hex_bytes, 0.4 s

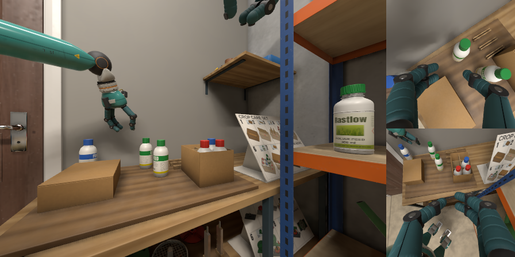R 71 -175 188, -20 78 60, 95 0 32, 15, tips 0 -16 145, 12 16 147, -12 16 147. L -280 -6 530, 11 87 48, 98 -2 -19, 46, tips 0 32 145, 12 -31 146, -12 -31 146. Base. Head 23 0. Camera 197, 0 0 100, 100 0 0

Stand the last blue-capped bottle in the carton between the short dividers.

800800800800800800E1B8008008008008008008008008007383647B384C81F7A1A22800800800800800800800800800800800800800800
